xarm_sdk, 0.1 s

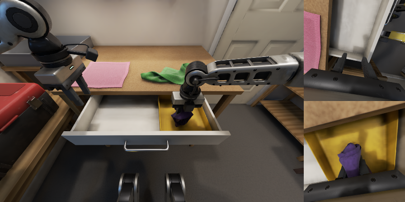R 390 -134 46, 0 0 -100, 1 -100 0, 23. L 366 235 182, 0 0 -100, -100 -1 0, 45. Base. Head 0 47. Camera 120 0 424, 68 0 -73, 0 -100 0
right.set_servo_cartesian([389.7, -134.2, 45.7, 179.8, 0.2, 0.8])
right.set_gripper_position(175)
left.set_servo_cartesian([365.8, 235.3, 182.5, 179.7, -0.2, -89.3])
left.set_gripper_position(346)
base.move(0.0, 0.0, 0.0)
head.move(0.0, 47.0)

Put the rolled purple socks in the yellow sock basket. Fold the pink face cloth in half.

right.set_servo_cartesian([389.7, -154.2, 24.6, 179.7, 0.1, 0.9])
right.set_gripper_position(423)
left.set_servo_cartesian([394.7, 279.3, 185.5, 180.0, 0.1, -89.4])
base.move(-0.2, -0.2, 0.0)
